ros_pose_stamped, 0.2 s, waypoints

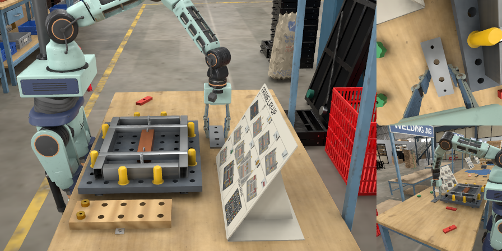R 570 -84 843, -1 0 -100, -100 2 1, 53. Base. Camera 465 -1492 1523, 0 91 -42, 100 -1 -2
pose: {position: {x: 0.5705, y: -0.0836, z: 0.8435}, orientation: {x: 0.700, y: -0.715, z: -0.002, w: 0.003}}
gripper: {position: 0.0533}
base: {forward: 0.0000, left: 0.0000, turn_left: 0.000}

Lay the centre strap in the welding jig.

pose: {position: {x: 0.5705, y: -0.0836, z: 0.8495}, orientation: {x: 0.699, y: -0.715, z: -0.001, w: 0.002}}
gripper: {position: 0.0417}
base: {forward: -0.0001, left: -0.0002, turn_left: 0.000}
